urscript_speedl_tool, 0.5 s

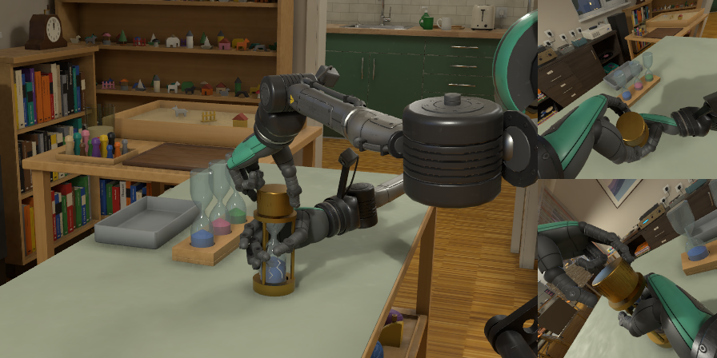R 5 397 1140, -30 23 -93, -95 -2 30, 20, tips 16 32 122, 21 84 127, 4 50 125, -13 66 121, -27 71 109. L 14 319 1171, 26 93 26, 73 -1 -68, 62, tips 15 -8 124, 24 -85 126, 7 -86 125, -10 -41 65, -22 -39 59. Base. Camera 477, 0 24 97, 100 -1 0

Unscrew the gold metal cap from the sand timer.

speedl(in_tool([-0.006, -0.043, -0.019, 1.28, 0.00, -0.29]), a=5) # right
rq_move(241) # right
set_thumb([-0.002, 0.000, 0.001]) # right
set_index([0.000, 0.000, 0.000]) # right
set_middle([-0.001, 0.003, 0.003]) # right
set_ring([0.000, -0.002, 0.000]) # right
set_little([0.000, 0.000, 0.000]) # right
speedl(in_tool([-0.001, -0.005, -0.001, -0.56, -0.02, 1.36]), a=5) # left
rq_move(90) # left
set_thumb([0.000, 0.000, 0.000]) # left
set_index([0.000, 0.000, 0.000]) # left
set_middle([0.000, 0.000, 0.000]) # left
set_ring([0.000, 0.000, 0.000]) # left
set_little([0.000, 0.000, 0.000]) # left
set_base([0.000, 0.000, 0.000])
